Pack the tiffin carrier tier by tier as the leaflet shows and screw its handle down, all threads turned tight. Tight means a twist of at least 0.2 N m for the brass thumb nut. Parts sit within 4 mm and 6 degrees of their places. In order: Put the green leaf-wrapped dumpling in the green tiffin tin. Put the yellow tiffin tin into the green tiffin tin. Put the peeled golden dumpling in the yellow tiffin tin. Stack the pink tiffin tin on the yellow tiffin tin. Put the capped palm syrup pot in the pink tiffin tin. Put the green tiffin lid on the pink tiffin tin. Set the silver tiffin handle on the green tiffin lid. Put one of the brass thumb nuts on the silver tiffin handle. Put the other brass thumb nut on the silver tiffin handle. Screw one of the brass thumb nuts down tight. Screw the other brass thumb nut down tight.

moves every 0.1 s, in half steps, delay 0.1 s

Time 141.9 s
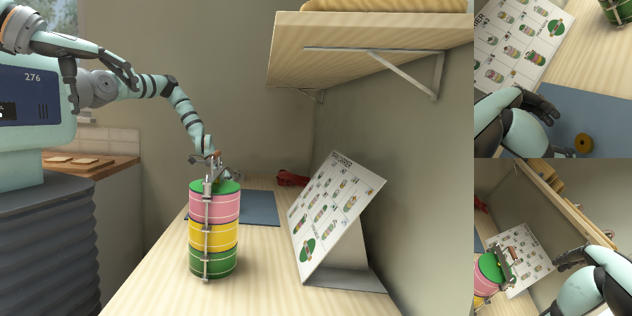C511 R444498362538591519581458540081t513490603i520589604m505590605e377495282 L489580487500600500412500548040t513487605i520434605m505435606e427481524

hold
hold
L496498500
L495498498
hold
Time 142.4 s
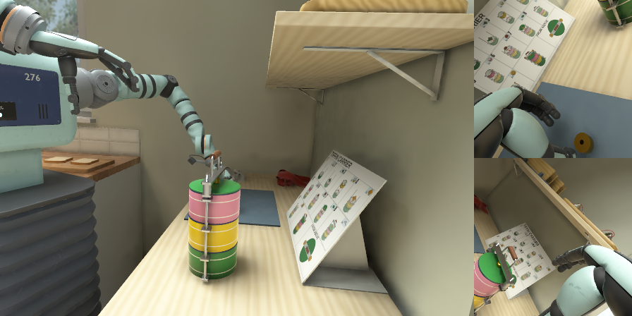C511 R444498362538591519581458540081t513490603i520589604m505590605e377495282 L489580488500600500412500548040t513487605i520434605m505435606e427481524

hold
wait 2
Le493506505
Le486514509
Le485518510
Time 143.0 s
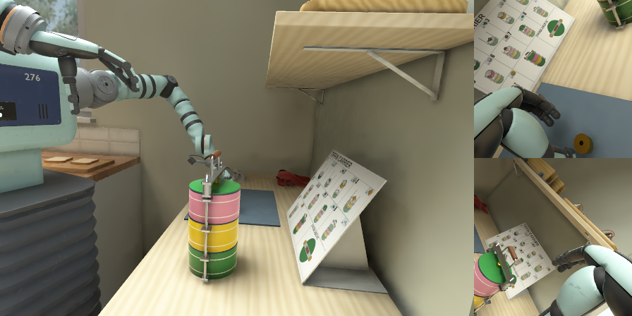C511 R444498362538591519581458540081t513490603i520589604m505590605e377495282 L489580487500600500412500548040t513487605i520434605m505435606e426482525

Le483520511
Le479528512
Re500500500 Le473532514
Le468544516
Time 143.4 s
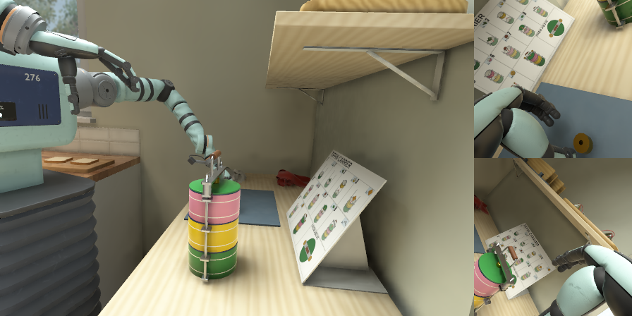C511 R444498362538591519581458540081t513490603i520589604m505590605e378495282 L488580487500600500412500548040t513487605i520434605m505435606e423487527

Le460556517
Le454576513
Le447592507
Le443606496
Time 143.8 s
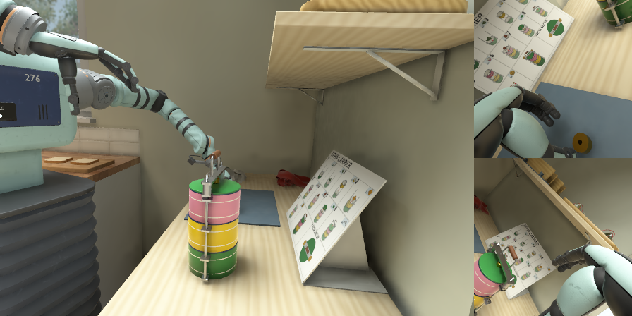C511 R444498362538591519581458540081t513490603i520589604m505590605e378495282 L488580487499600500412500548040t513487605i520434605m505435606e414499530

Le446614482
Le453616466
Le465604458
hold
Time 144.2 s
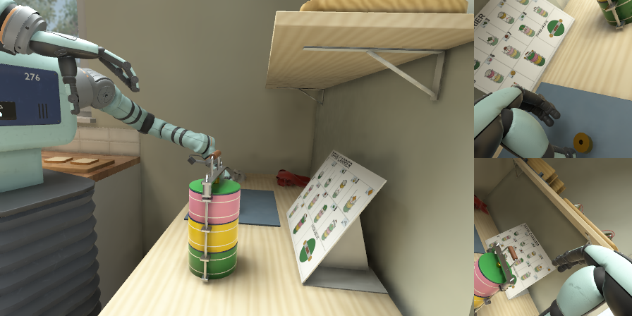C511 R444498362538591519581458540081t513490603i520589604m505590605e377495282 L488580488500600500412500548040t513487605i520434605m505435606e402523527

Le496516491
hold
L497496499
hold
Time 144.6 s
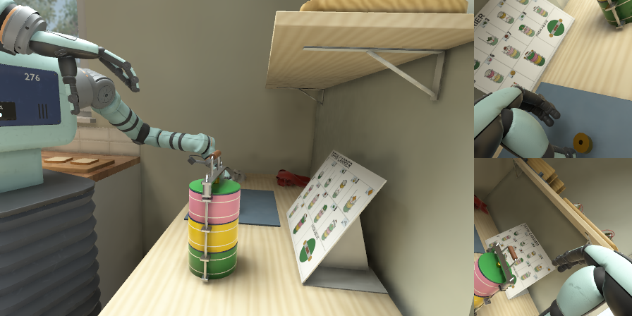C511 R444498362538591519581458540081t513490603i520589604m505590605e378495282 L488580487500600500412500548040t513487605i520434605m505435606e400530523

L497512499
L495536498
L495544498
L497538499
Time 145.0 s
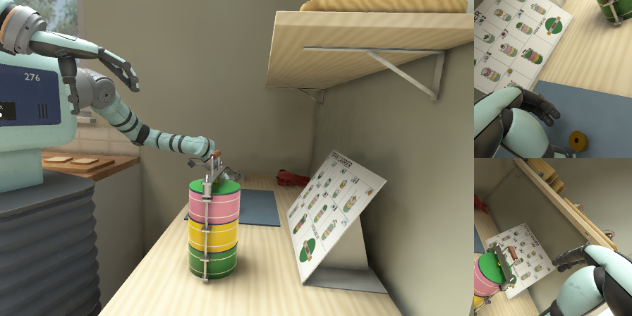C511 R444498362538591519581458540081t513490603i520589604m505590605e378495282 L488584487500600500412500548040t513487605i520434605m505435606e400532522

L497532499
L497526499
L497516499
hold
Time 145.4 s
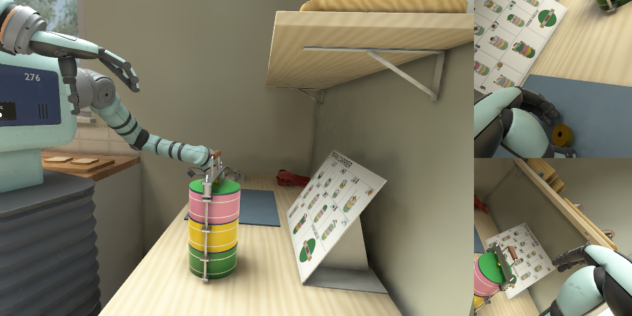C511 R444498362538591519581458540081t513490603i520589604m505590605e378495282 L488593487500600500412500548040t513487605i520434605m505435606e400536519

hold
Lt500499500i500501500m500502500
Lt500493500i500506500m500507500
Lt500492500i500509500m500508500
Lt500495499i500502500m500502499
